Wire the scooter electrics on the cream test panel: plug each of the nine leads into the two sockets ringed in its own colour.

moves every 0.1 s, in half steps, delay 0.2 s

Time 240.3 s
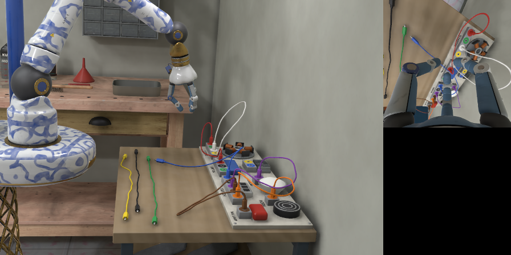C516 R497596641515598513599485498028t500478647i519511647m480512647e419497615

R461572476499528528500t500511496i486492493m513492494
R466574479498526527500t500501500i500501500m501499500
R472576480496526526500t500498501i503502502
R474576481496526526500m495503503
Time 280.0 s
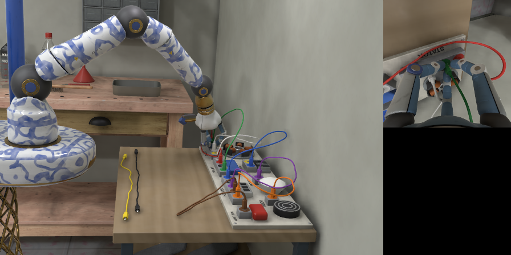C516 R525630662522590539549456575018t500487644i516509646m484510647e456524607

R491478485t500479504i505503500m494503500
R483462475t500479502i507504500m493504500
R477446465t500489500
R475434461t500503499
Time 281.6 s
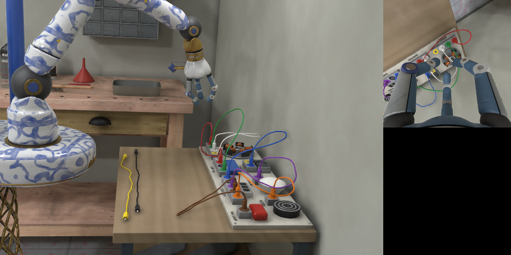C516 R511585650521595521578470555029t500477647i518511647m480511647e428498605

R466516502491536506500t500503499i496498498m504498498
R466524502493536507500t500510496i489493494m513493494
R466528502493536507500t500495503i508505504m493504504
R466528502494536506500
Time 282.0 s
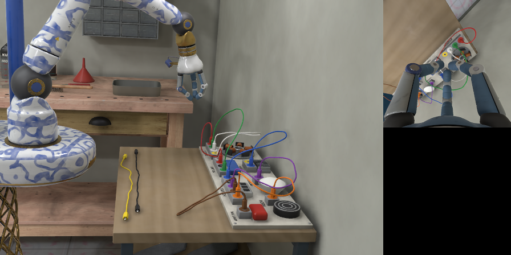C516 R504587650520597510592478533008t500485644i509505643m490506643e423498610

R464530501494538506500
R463530503497538505500
R466528502498538503500
R466528502498538503500
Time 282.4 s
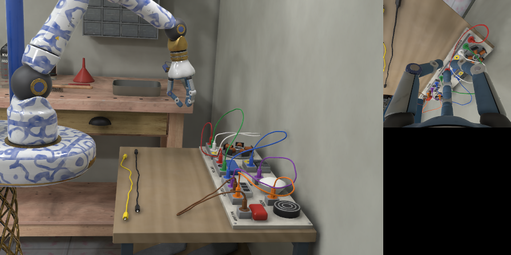C516 R496593650517599500598483507020t500481647i515509646m485509646e421498614

R466528502500538504500
R464528501500538504500
R464528501502536504500e487502518
R464528501503538502500
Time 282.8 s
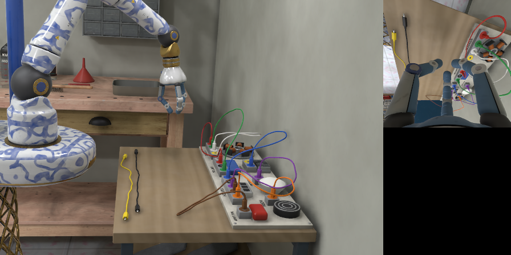C516 R488599651514599495597486479022t500481647i516509646m484509646e419499618

R466528502505538503500
R467528501505536503500
R467528501505536503500
R464528501507536504500
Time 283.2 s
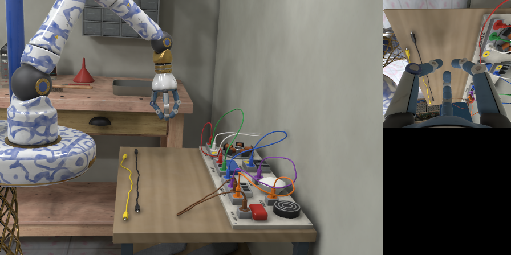C516 R480606651510599495587489452022t500481647i516509646m484509646e416499620

R465528499508536505500
R467526501510536504500
R467526501510536504500
R465526499511536505500
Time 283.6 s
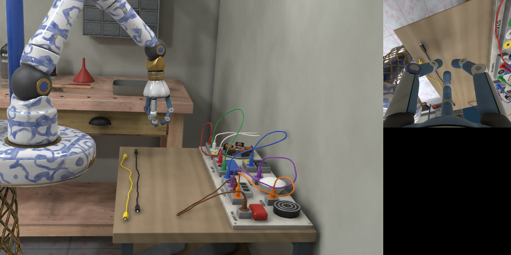C516 R473612651506600498571494430022t500481647i516509646m484509646e415499621

R466528498513536506500
R468528499513536506500
R467526501512534507500
R467526501512534507500
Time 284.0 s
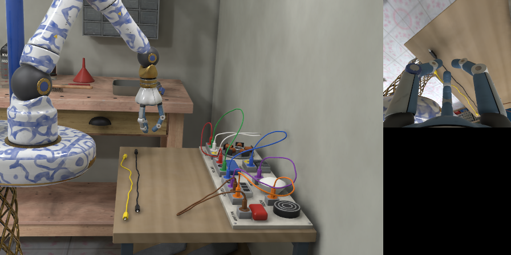C516 R465618651503600505549503413022t500481647i516509646m484509646e414498620

R469528500515534507500
R472530499515534507500
R478534498514530508500
R482536498512524507500
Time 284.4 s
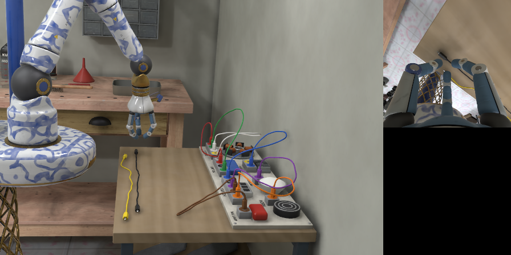C516 R458625652500599515524514404022t500481647i516509646m484509646e416498619

R489530498507516504500
R496520500503508502500
R498510499
hold
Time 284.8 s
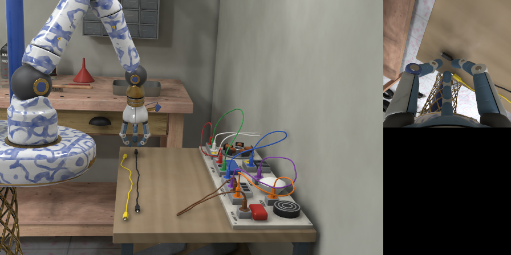C516 R455631652499598521508521403022t500481647i516509646m484509646e422500618

hold
hold
hold
R507512504499498502500
R512526507
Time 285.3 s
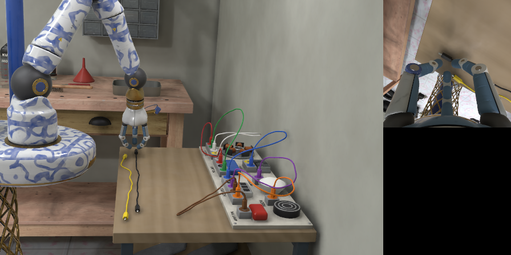C516 R455632652498598522508522403022t500481647i516509646m484509646e422500618

R510528506499498502500
R502522504
R499512506
R499506509
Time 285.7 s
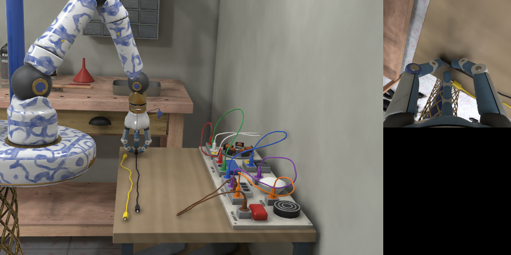C516 R457637653497598521509521403022t500481647i516509646m484509646e427504621

R498508511
R498508511500500500500t500500501i498499500m502499500
R498510511506500501500t500501502i496498500m504498500
R497512508511500502500i496497500
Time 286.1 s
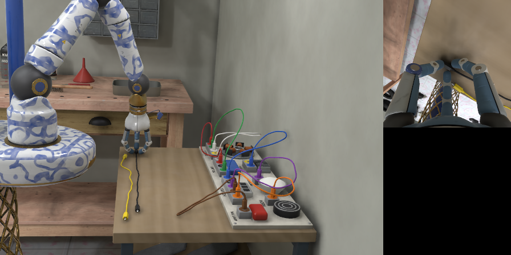C516 R457638655497598521509522403019t500485645i516509646m484509646e427505622

R498512503513500501500t500495502i496497500m504497500
R500510504513500501500t500496502i500499500m500499500
R499504506509500501500t500502500i494496497m506496497
R499496506506500501500t500506498
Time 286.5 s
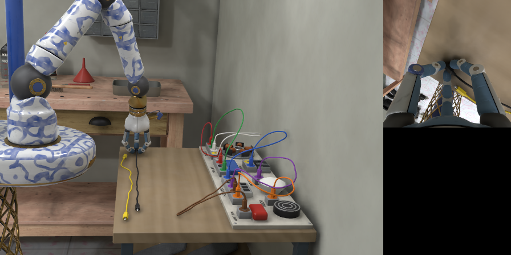C516 R457638656497596529509530405013t500486645i512507646m487507646e433505614

R500478504t500508497i493496497m507497497
R500464500t500507497i492496496m508496496
R499474502t500506497i491495495m509495495
Rt500506497i490495494m511494494
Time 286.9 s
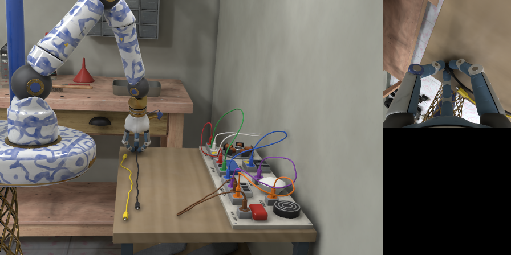C516 R456635657496594533508533406010t500488645i511506646m488506646e431503612

R501498498t500507497i489494494
Rt500508496i488494493m512494493
Rt500509496m513493493
Rt500509495i487493492m514493492
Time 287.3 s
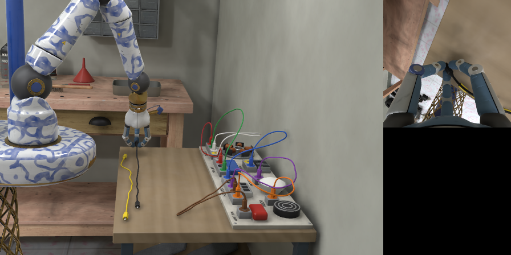C516 R456633657496594533508533406009t500488645i511506645m488506646e430502612

R503494499497498501500t500510494i486493491m515492491
R508480498493496500500t500511494i485492491m516492490
R518462494486490500500t500511494i484492491m517491490
R533446485478486501500t500512494i483491490m518491489
